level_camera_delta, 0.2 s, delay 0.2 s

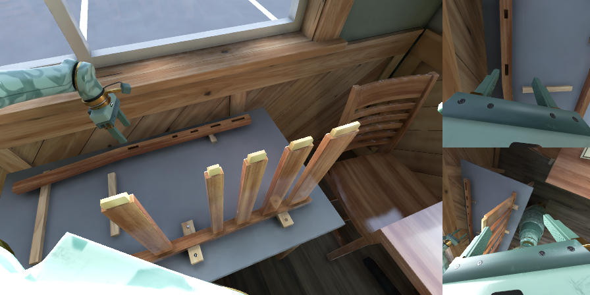R 387 233 206, -24 96 15, 75 28 -60, 110. L -322 532 467, 21 98 -4, 14 -7 -99, 70. Base. Head 17 53. Camera 1409, 0 80 60, 100 0 0

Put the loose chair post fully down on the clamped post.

R500500500 L483553516505479513500 B500500500
